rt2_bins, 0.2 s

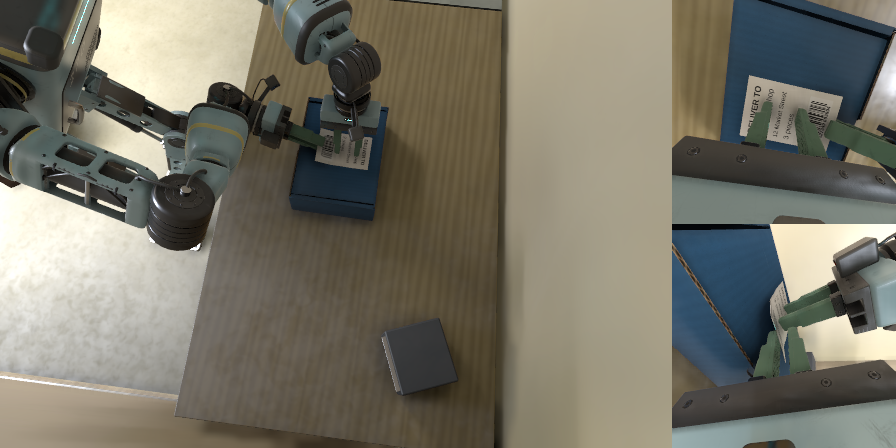R 567 -80 94, 96 -16 -24, 23 -5 97, 12. L 631 -84 92, -1 -24 -97, -100 3 0, 30. Base. Camera 667 -548 986, -4 31 -95, 99 13 0

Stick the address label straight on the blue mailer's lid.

0 116 130 130 128 128 128 227 128 128 124 128 128 128 185 128 128 128
